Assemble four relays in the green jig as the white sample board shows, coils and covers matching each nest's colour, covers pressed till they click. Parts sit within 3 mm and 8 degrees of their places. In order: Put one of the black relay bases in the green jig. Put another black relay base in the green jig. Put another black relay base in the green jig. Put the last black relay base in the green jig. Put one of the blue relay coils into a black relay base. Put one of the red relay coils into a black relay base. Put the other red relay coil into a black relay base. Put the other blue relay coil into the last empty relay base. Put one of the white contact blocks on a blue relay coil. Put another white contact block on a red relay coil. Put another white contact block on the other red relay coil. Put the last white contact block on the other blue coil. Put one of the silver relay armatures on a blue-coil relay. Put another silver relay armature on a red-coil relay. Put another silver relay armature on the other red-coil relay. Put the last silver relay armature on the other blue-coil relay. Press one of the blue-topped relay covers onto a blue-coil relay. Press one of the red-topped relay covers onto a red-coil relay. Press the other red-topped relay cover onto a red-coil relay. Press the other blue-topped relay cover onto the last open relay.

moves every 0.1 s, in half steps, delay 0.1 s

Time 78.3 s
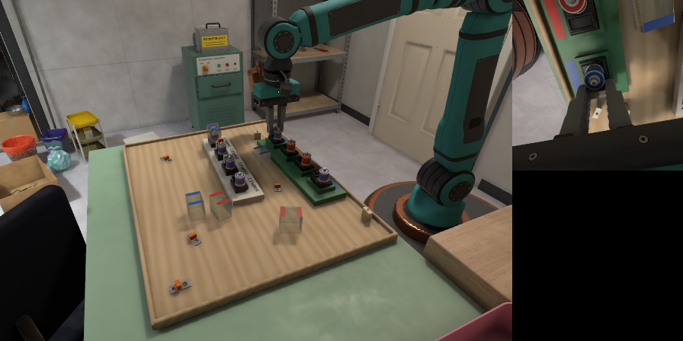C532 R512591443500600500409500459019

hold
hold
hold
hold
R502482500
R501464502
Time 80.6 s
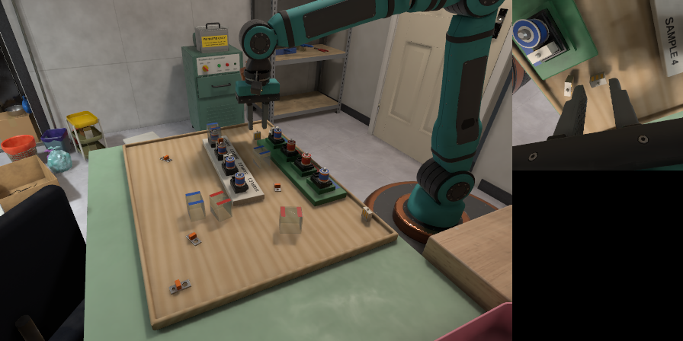C532 R500594455500600500402500479028

R501498496500486500500
R500500498500486500500
R502512499
R502526500
R502530500
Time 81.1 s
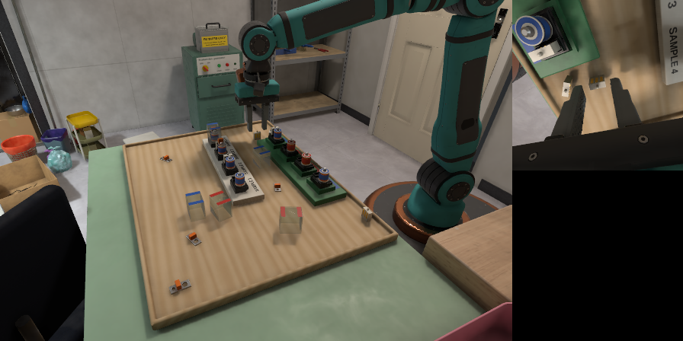C532 R499596454500600500404500471031

R502526500
R502516500
hold
hold
hold
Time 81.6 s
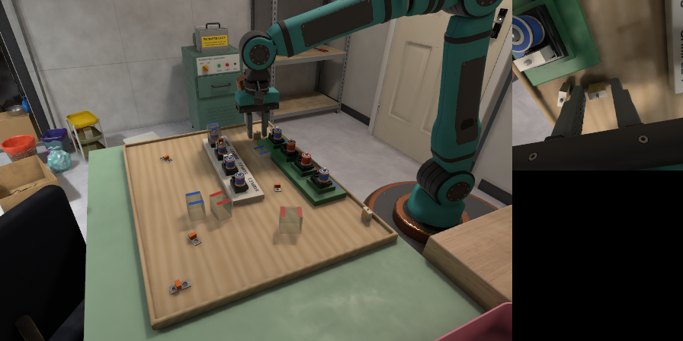C532 R499600454500600500404500471031

R502496500500500500484
hold
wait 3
R502498500500500502494
hold
hold
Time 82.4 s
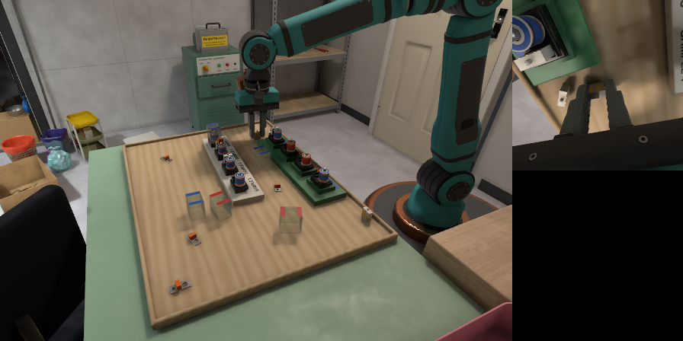C532 R499600454500600500404500471019

hold
R500480500
R502456499
R506422493500498500500
R514400483
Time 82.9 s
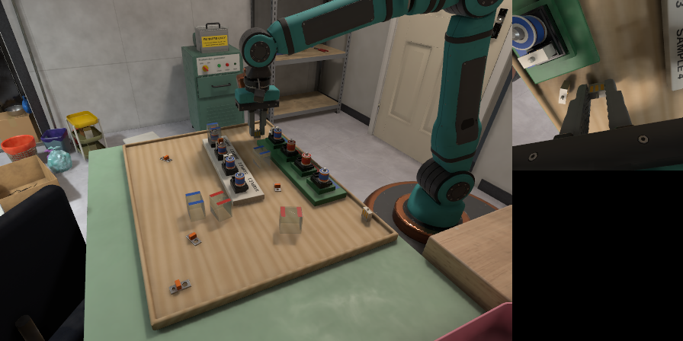C532 R499597454500600500404500471019

R530404460500494500500
R549426434500492498500
R568458405500488498500
R578484389498486500500
R575510395498486500500
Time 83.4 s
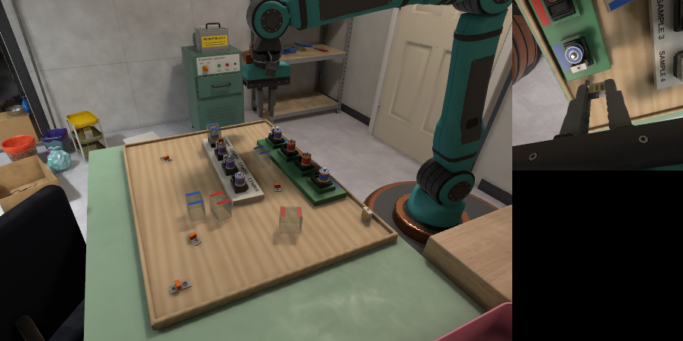C532 R507580444500600501406500466019

R562530414498490500500
R540540446
R521538472
R509524490498498500500
hold
